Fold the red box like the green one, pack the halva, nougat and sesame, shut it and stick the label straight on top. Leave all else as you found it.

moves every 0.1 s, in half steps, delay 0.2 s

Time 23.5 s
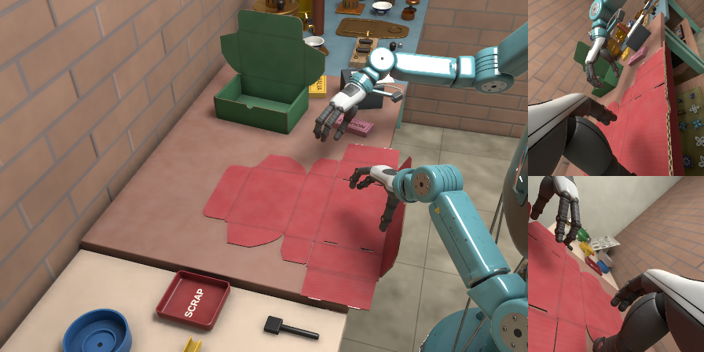C540 R529691516460588474438453437052t515514624i521579625m504582625e631663538 L544695456468594513534524409096t515512623i521398625m504394625e586671360

R489568505478510511500t500503500i500497500m500497500 L500558500
R493550485t500504500i500495500m500495500 L502536499
R494526471497502502500t500500499i501500500m500499500 L502518499
R494512466t500505500i500498500m500499500
R494508466t500502500i500498500m500498500 L501518497496500498500t502498501
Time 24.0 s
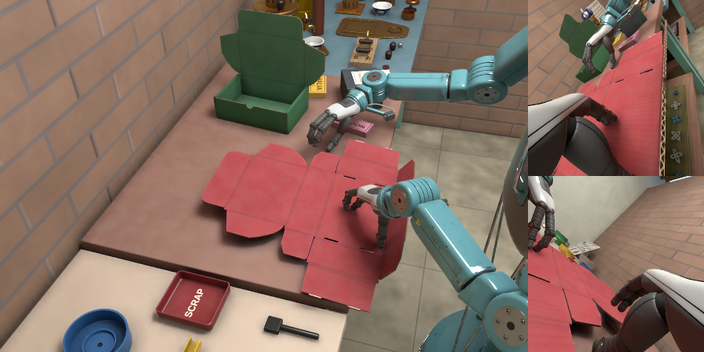C540 R525703523449577461439436453053t515513625i521580625m504581625e626666530 L543709456485599508542514410096t514513622i521398626m504394625e586672364

R496506479t500504500i500495500m500495500 L497524499488502488500
R498502489502498499500t500501500i500499500m500499500 L496530500483502480500
R501498495506490491500t501506499i500497499m500499499 L499530498485502483500t503497501
R501492495512482485500t501511498i500494499m500499499 Li500495498
R499488491515484482500t501514498i500493499m500497499 Li500494498m501498501
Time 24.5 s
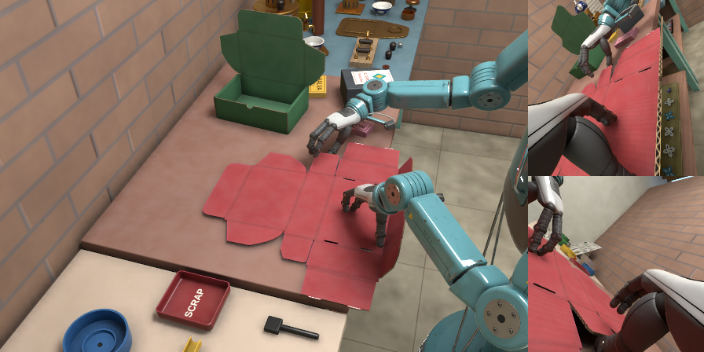C540 R524705516449577461439436453045t515517624i521576625m504576625e626668527 L542710457489599503542507409096t514514622i521398626m504395625e582671367

R495490489516488483500 L504528495495500496500t502496501
R495490484516490483500t501510498i500493499m500494500 Li501494498
R492490484516492483500t501508498i500494499m500494500 Li500498500m501498502
R492492484516492483500t501507499i500494500m500494500 Lt503495502i500501501
R495496484515492486500t501506499i500496499m500496499 Lt503494502
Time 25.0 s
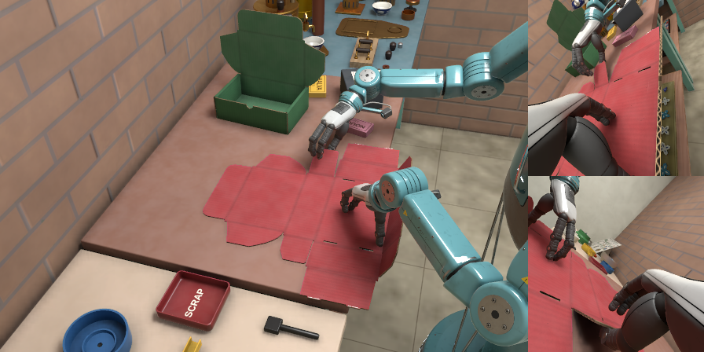C540 R525703513465588467438452438025t515530622i521568624m504573624e623664533 L542710457493600500542503409096t515514622i521393624m504394624e581671368

R495496484515492486500t501506499i500496499m500496499
R495496484515492486500t501506499i500496499m500496500 Lt503494502
R493496481519490481500 Lm502498501
R493496476524488478500t501504499i500497500m500497500 Lt503493502
R493494476525488480500t501504499i500497500m500497500
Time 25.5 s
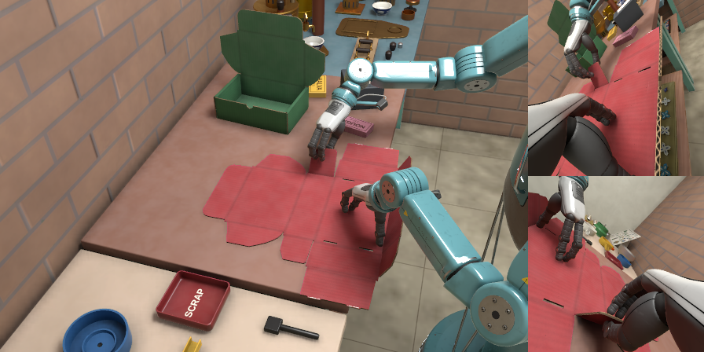C540 R525702510478595476437468429011t516537621i521560623m504566623e617660535 L542710457493600501542503409096t515514622i521395625m504394625e581671368

R496496482525490483500t501504499
R497498488519492486500i500498500m500498500 Lt503492501m501498501
R498498489516492488500t500500501i500500501 Lt503492502m501498501
Rt500498501i500501501m500499500 Lt503493501
Rt501499501 Lt502495501
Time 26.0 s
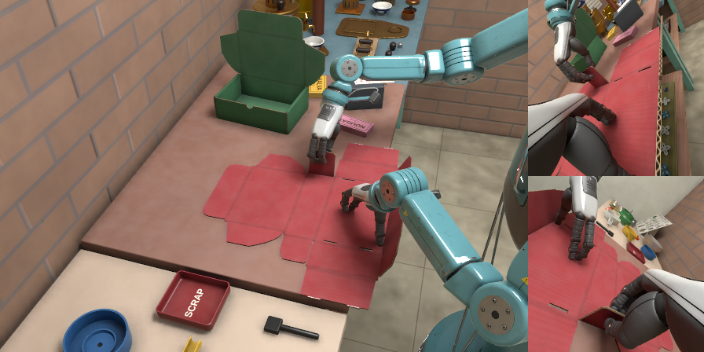C540 R524701506495600495441494419003t516541621i521556623m504562624e608654534 L542710457493600500542503409096t515513622i521395625m504393625e581671368

Rt501501500i500499500m500499500
Rt501504499i500498499m500498500
Rt501506499i500497499m500498500 Lm500501502
hold
Rt501506498i500497499m500497499
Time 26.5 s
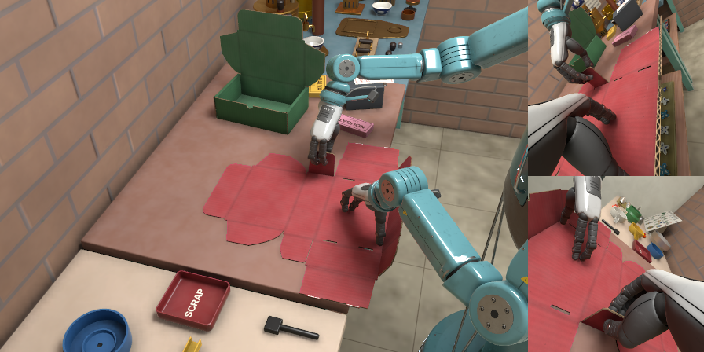C540 R525700505499600501444500417003t515540622i521556623m504560624e606653533 L542710457493600500542503409096t516512622i521395625m505392625e581671368

Rm500496499 L498502501500500500500m500502501
Ri500497499
hold
Lm500501500
Lm500501500
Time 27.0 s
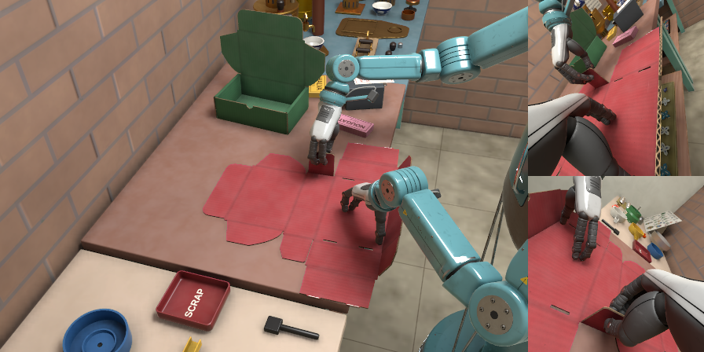C540 R524700505499600500444500417001t515541622i521554623m504559624e606653533 L542710457493600500542503409096t516511623i521395625m505393626e581671368

Rt501505499i499498500 Lm499501499
Rt501503499i499499500m500498499 L502506499t500497501m499502499
Rt501504499 L504512495499500498500
R499504498m500497499 L506520494496500498500m500500499
R499504498499500498500 L508528490496500498500t500497500m501500500
R499504498 L510532489496500498500t500498500
Rt502506498i500498500
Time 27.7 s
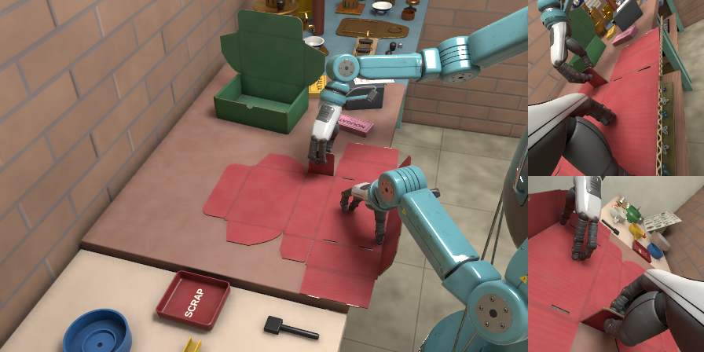C540 R524700505499600500444500417001t515540622i520554623m504559624e606653533 L542710457494600499542502409096t516510623i521395625m503394624e580671369

Rt502508497i500497499m500497499 Lm501502502
Rt502509497i500496499m500496499 L506532491
Lm502502502
Lt502499500m502502502
Rt502509497i500496498
Rm500495498 Lm502503502
